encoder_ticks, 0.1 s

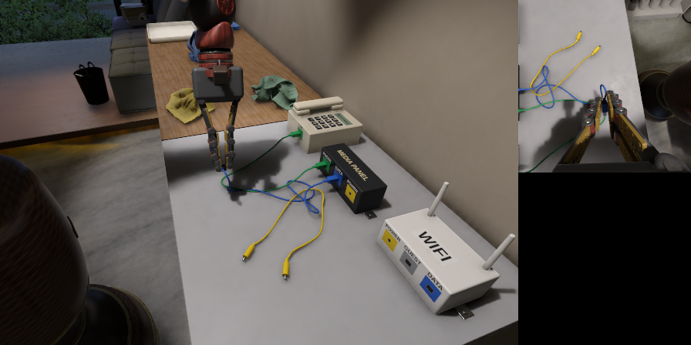R joints 16 16 24 100 -26 51 -61, 493 -227 813, -21 -29 -93, -89 45 5, 10. Torso joints 69. Camera 227 -643 1175, 51 58 -63, 76 -65 1
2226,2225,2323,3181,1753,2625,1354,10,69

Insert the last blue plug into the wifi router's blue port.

2237,2238,2335,3166,1656,2620,1506,6,73
